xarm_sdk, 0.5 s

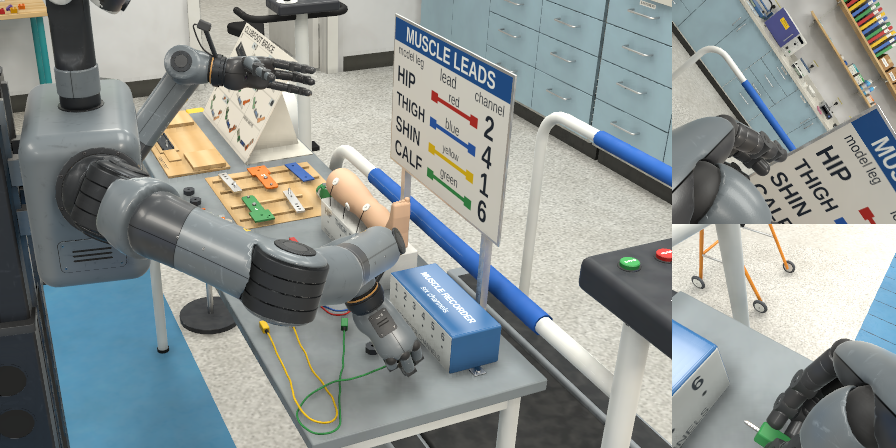R 532 -168 45, 29 42 -86, 31 -89 -34, 7, tips 17 35 123, 25 59 124, 6 57 124, -14 43 56. L 441 331 390, 60 -80 -2, -78 -59 21, 96, tips 17 13 122, 29 -106 123, 6 -107 125, -18 -107 121. Base. Camera 110 -1360 941, 22 86 -46, 97 -24 0
right.set_servo_cartesian([532.4, -168.4, 45.5, -158.6, -23.1, 10.3])
right.set_gripper_position(59)
right.move_thumb(17.0, 34.8, 122.9)
right.move_index(24.6, 58.8, 124.4)
right.move_middle(5.6, 57.2, 124.0)
right.move_ring(-13.6, 43.1, 56.4)
left.set_servo_cartesian([441.3, 330.6, 389.9, 95.5, -77.6, 31.3])
left.set_gripper_position(850)
left.move_thumb(16.8, 12.6, 122.0)
left.move_index(29.1, -106.0, 123.5)
left.move_middle(5.6, -106.9, 124.6)
left.move_ring(-18.0, -107.0, 121.0)
base.move(0.0, 0.0, 0.0)

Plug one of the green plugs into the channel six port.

right.set_servo_cartesian([537.2, -168.1, 41.9, -157.9, -21.3, 8.8])
right.set_gripper_position(0)
right.move_thumb(21.0, 60.8, 111.9)
right.move_index(23.6, 44.7, 118.3)
right.move_middle(5.6, 43.1, 117.0)
right.move_ring(-13.5, 42.9, 56.2)
left.set_servo_cartesian([441.0, 330.5, 390.0, 95.2, -77.7, 31.6])
